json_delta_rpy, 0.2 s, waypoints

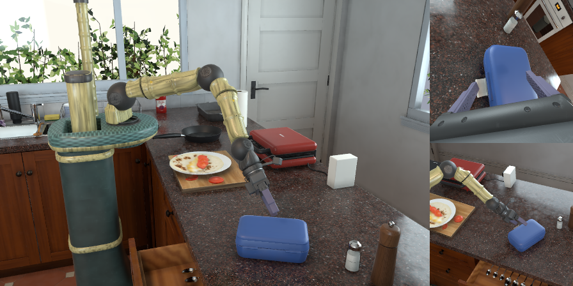R 459 -601 95, 23 -66 -72, -36 -74 57, 103. Camera -17 -1513 655, 28 91 -32, 95 -30 0

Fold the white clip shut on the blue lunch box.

{"arm": {"position": {"x": 1.5, "y": 4.4, "z": -0.3}, "rotation": {"roll": 0.1, "pitch": 0.2, "yaw": 0.0}}}
